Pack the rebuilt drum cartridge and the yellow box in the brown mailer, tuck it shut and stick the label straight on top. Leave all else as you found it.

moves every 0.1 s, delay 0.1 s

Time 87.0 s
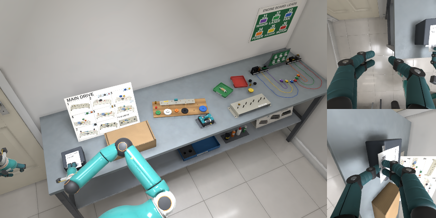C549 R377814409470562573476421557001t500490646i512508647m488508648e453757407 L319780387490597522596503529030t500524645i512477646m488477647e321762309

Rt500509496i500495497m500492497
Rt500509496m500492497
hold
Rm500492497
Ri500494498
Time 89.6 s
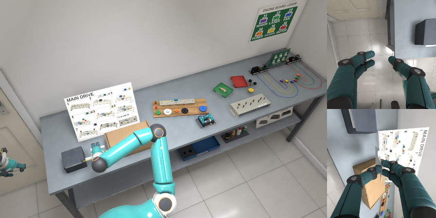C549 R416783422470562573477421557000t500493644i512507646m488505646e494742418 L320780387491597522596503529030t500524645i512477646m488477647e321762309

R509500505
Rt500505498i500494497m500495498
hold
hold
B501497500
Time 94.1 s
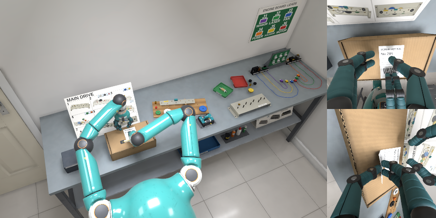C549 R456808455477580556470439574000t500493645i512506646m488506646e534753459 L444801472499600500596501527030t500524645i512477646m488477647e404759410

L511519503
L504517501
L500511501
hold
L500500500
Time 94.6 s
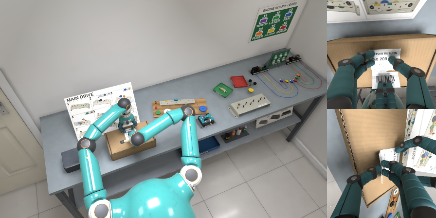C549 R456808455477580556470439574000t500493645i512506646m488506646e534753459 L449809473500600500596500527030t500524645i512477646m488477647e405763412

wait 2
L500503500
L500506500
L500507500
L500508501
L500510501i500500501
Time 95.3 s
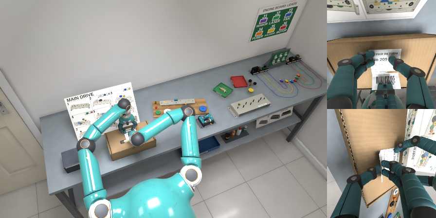C549 R456808455477580556470439574000t500493645i512506646m488506646e534753459 L449810473500600500596500527030t500524645i512477646m488477647e405764412

L500511501
L500512501i500499501
L500513501t500496499i500502500m500503499
Lt500493498i500504499m500505499
Lt500491498i500506499m500507499
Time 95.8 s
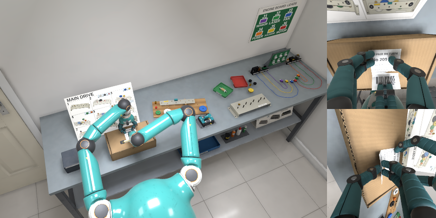C549 R456808455477579556470439573000t500493645i512506646m488506646e534753459 L449810473500600501596500527030t500524645i512477646m488477646e405764412

Lt500490498i500508499m500508499
hold
R501501502499500500500t500504498i500496498m500496498 Lt500499500i500504500m500503500
R500500502496500498500t500502499i500499499m500499499 L502512501t500503501i500501501m500499501
R500498503493500497500t500499500i500501500m500501500 L502513501t500505502i500499502m500498501
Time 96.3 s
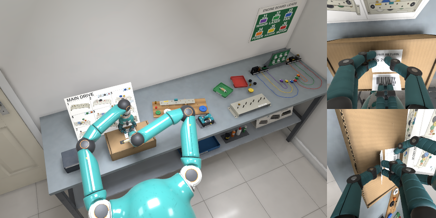C549 R456808455477580556470440574000t500492645i512506646m488506646e534753459 L448811473499600501596501527016t500515643i512481644m488483645e405764412

R500497504491500497500t500498500i500502500m500502500 Lt500506502m500497501
R499496504491500497500t500497500i500504500m500503500 Li500498502m500496502
R499496504492500497500t500496500i500505500m500505500 Lt500507503
R499497503493500497500t500491500i500508501m500509501 Li500498502
R500498502494500498500t500491499i500507501m500508500 Lt500507503i500498502m500496502
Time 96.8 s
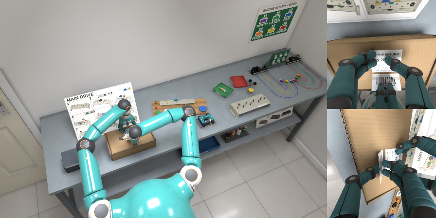C549 R456807456482588544467453581004t500488646i512510646m488509646e535754460 L448811473499600501596501527017t500515643i512480644m488482645e404764412

R501498500495499498500t500492499
R501498499496500499500
R502498497497500499500
R502497496 Li500497502
R502497496 Lt500507502
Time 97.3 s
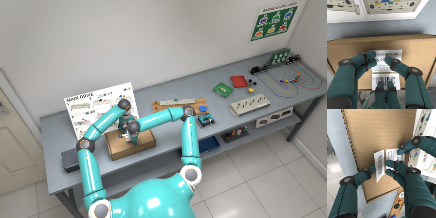C549 R456807456485592537465461585020t500479645i512516647m488516646e535755460 L448811473499600501596500527018t500516643i512480645m488482645e404764412

R502497495t500499500 Lt500507502
R502497495t500500499
Rt500503500
hold
hold
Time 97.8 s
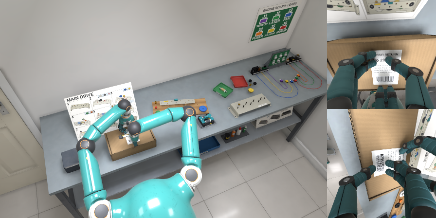C549 R457806454485592536465461585020t500479645i512516647m488517646e535754460 L448810473499600501596500527019t500517643i512480645m488482645e404764412

hold
hold
hold
R500502502
R500502503
hold
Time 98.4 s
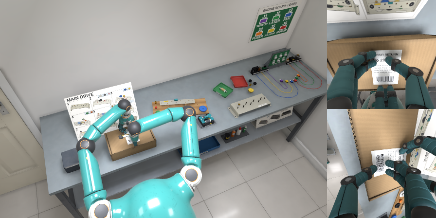C549 R457806454485592536465461585018t500482645i512516647m488517646e535754460 L448810473499600501596500527019t500517643i512480645m488482645e404764412

hold
hold
R503499495
R507496487
R515490484e509489494
R523485485t500495500i500505500m500505500
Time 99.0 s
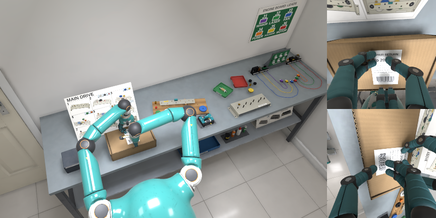C549 R459805450485592536465461585018t500482645i512516647m488517646e537752459 L448810473499600501596500527019t500517643i512480645m488482645e404764412

R531480490500500500500t500487500i500514500m500513500
R535479496t500480500i500521500m500521500
R539480504
R541481511t500490500
R542481516
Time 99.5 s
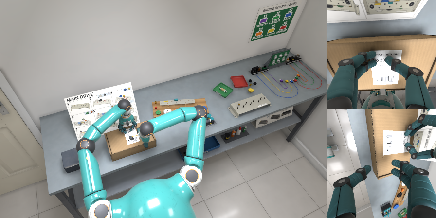C549 R477794448484592536465460585055t500463645i512535647m488535646e557750455 L448810473499600501596500527019t500517643i512480645m488482645e404764412

R542481517500500499500e546504484
R542482517
R539483515
R524490511
R508497505
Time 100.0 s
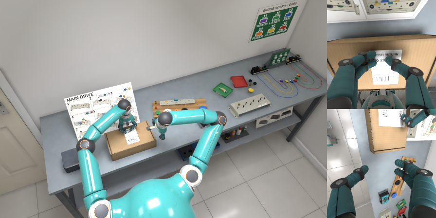C549 R497785455485592536465461585059t500461645i512538647m488538646e576753448 L448810473499600501596500527019t500517643i512480645m488482645e404764412

hold
hold
L500497502t500506502m500496502
L502494499t500507502i500496502m500495502
L513495484t500506501i500496501m500495501
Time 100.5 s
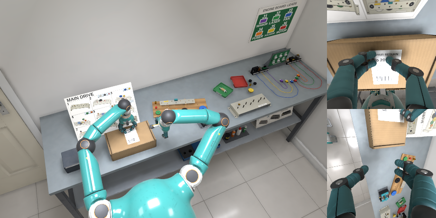C549 R499784456485592536465461585059t500461645i512538647m488538646e578754447 L449809473499600500596501527026t500522645i512478646m488479646e405763412

L521498470
L516502477
L506507492
L501510500
L500509500
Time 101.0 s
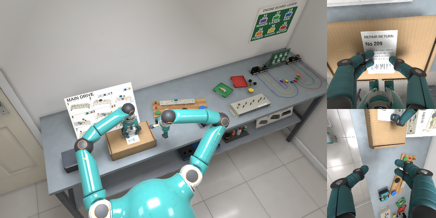C549 R499784456485592536465461585059t500461645i512538647m488538646e578753447 L455810464500600500596500527033t500526645i512475647m488475647e402763411

L500509500
hold
hold
L500508500t500503501i500497501m500497500
L500500500
L501491498i500496501m500496500
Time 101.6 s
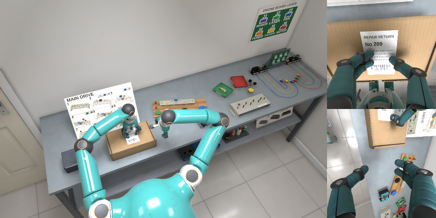C549 R499784456485592536465461585059t500461645i512538647m488538646e578753447 L455810464500600501596500527034t500526645i512475646m488475646e402763411

L506490484t500503501m500498500
L511495470t500501500i500499500m500500501
L509504476t500500499i500501500m500501500
L503509492
L500513500t500499500
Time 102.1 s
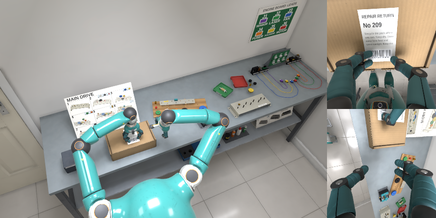C549 R499784456485592536465461585059t500461645i512538647m488538646e578753447 L458809455500600501596500527039t500529645i512472647m488472647e400761409

L500512501
L500509500
L500509500
hold
hold
L499494500t500505500i500496500m500495500
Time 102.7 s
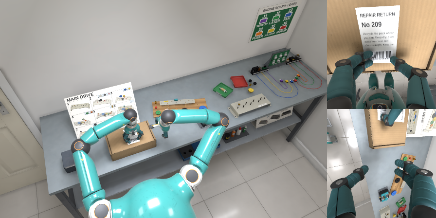C549 R499784456485592536465461585059t500461645i512538647m488538646e578753447 L458811456500600501596500527038t500528645i512472646m488473646e399762409

L497480498t500506500i500495500m500494500
L488471490502500500500t500514500i500487500m500487500
L476472479504500501500t500513500i500487500m500487500e475482479
L468476473504500502500e468483473
L465480470505500502500
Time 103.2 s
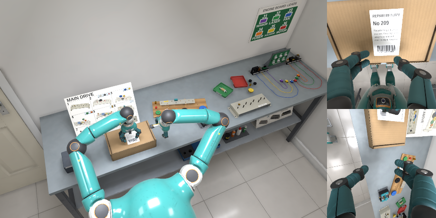C549 R499784456485592536465461585059t500461645i512538647m488538646e578753447 L453801451499600504596500527060t500539646i512463647m488462647e394757404

L464482469505500502500
L463483469505500503500
L464483469505500503500
L467484471504500502500
L479490482502500501500
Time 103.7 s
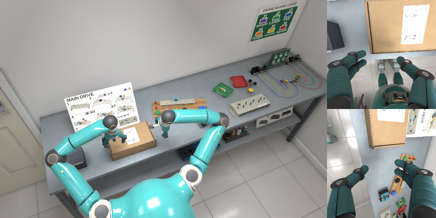C549 R499784456485592536465461585059t500461645i512538647m488538646e578754447 L434790435495599514596501527069t500544645i512458646m488457646e376752386

L493496494
hold
hold
hold
hold
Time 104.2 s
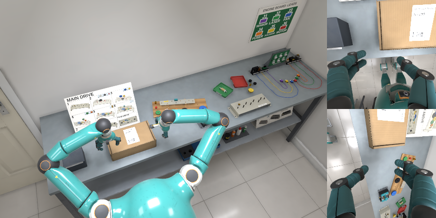C549 R499784456485592536465461585059t500461645i512538647m488538646e578754447 L428788430494598516596502527070t500544645i512457646m488457646e372752381

hold
hold
hold
hold
hold
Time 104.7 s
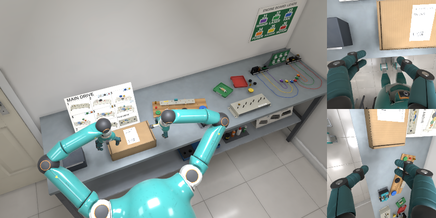C549 R499784456485592536465461585059t500461645i512538647m488538646e578754447 L428788430494599516596502527070t500544645i512457646m488457646e372752381

hold
hold
hold
hold
hold
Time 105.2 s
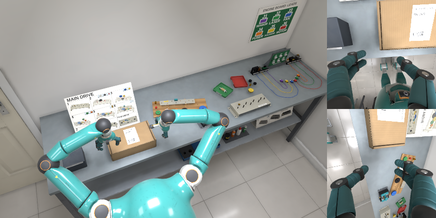C549 R499784456485592536465461585059t500461645i512538647m488538646e578754447 L428788430494599516596502527070t500544645i512457646m488457646e372752381

done
